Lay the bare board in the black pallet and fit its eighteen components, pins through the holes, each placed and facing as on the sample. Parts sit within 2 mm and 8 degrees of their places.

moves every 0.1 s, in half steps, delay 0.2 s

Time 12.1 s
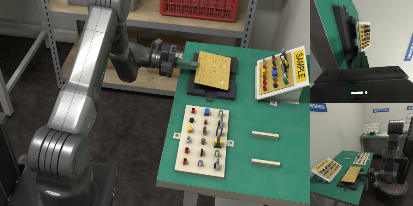C544 R539735531598507482506400499001e469652499

hold
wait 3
R502498498
hold
hold
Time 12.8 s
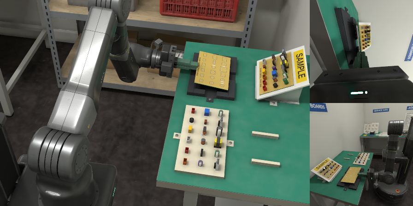C544 R539736532598507482507400499001e469653499

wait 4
R498506498498494498500
R494512498496490496500
R496516498496492498500
R500514500
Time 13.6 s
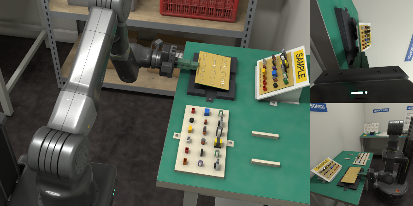C544 R539736532598506484506400500001e469653499

R502512498
R500508498
R500502502
R502500504
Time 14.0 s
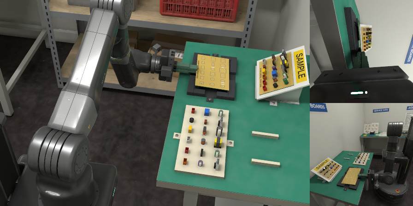C544 R539739532599505487505400502001e470656500

R502502502502500500500
R502506498506500502500
R506504496507500515500
R508502495504500530500
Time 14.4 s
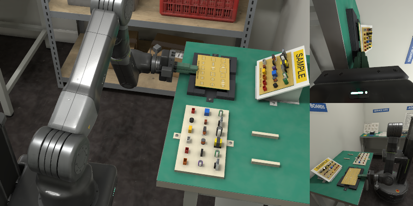C544 R539740533599505487505400501001e470657500

R504498496505500536500
R500500498505500538500
R500500498505500538500
R500500498505500536500
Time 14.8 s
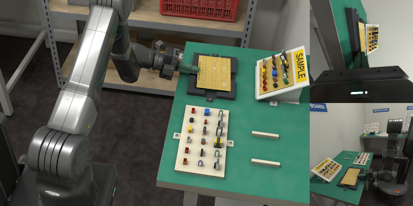C544 R540741533597522487522403497002e470649496

R500500498504500524500
hold
hold
hold
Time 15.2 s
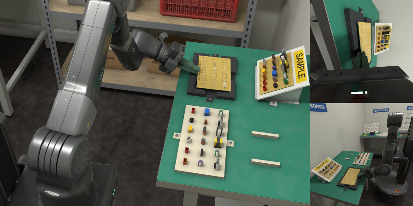C544 R540741532589545489544411494002e469641490

R500498500500500500510
hold
hold
hold
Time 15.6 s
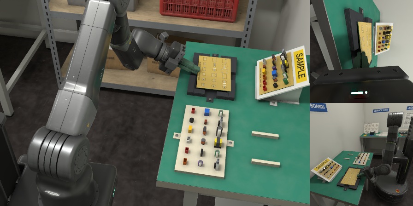C544 R540741533588545488545411494005e469641490

hold
hold
R488498499503500508500
R480498500504500520500
R481488493504500530500
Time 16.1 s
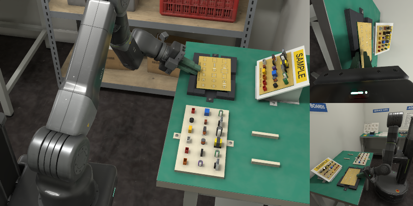C544 R540741533588546488545411494012e469641490

R491476483505500538500
R501464460506502552500
R509460437507502562500
R516470419508500554500
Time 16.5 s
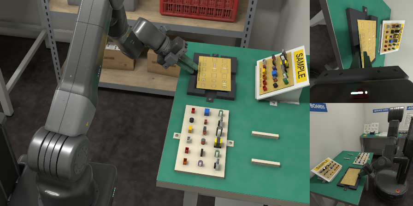C544 R537738530575566490565425491012e467633484

R521486408507500542500
R524496402505502534500
R526496400502504532500
R524496400502502530500
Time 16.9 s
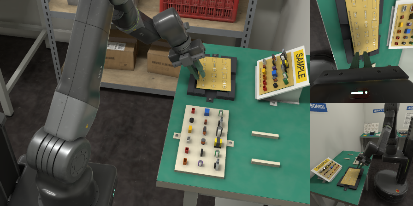C544 R540733515549587494586451488012e471619466

R524496400502502530500
R524498400502502530500
R526496402504502532508
R525496404504502530500
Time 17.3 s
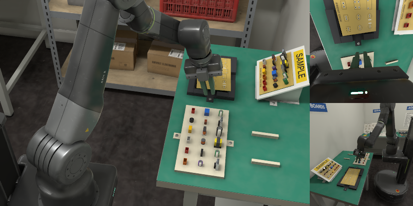C544 R545733494528596496595472485012e477614454

R523496410504502528500
R515506433502502520500
R509516459501502512500
R503514482498500506500
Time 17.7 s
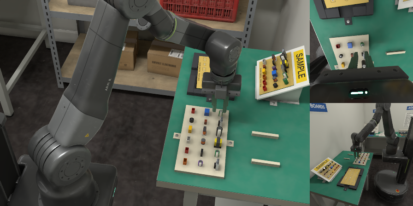C544 R551732472504600500598496482020e484613444

hold
hold
hold
hold
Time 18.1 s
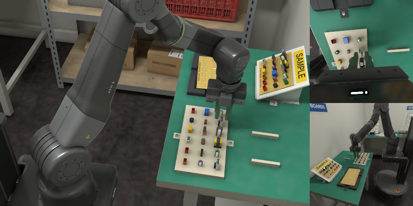C544 R552735469500600500598500482020e488614443

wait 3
R491486519500500494493
R483476541499498486500
R473480570498498478500
R469490591496498472500
R466496603496498468500
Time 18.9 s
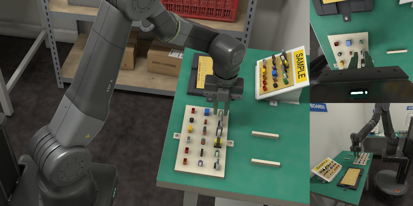C544 R551732473505600499598495483014e485613444

R466496603495496466500
R466494603495496466500
R466496603497498466500
R468502603497498464500
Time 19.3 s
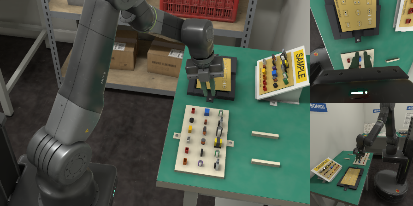C544 R545731492523597496596476485013e476613453

R472506599495498460500
R479516588494498454500
R488528577494498448500
R495536567494498446500
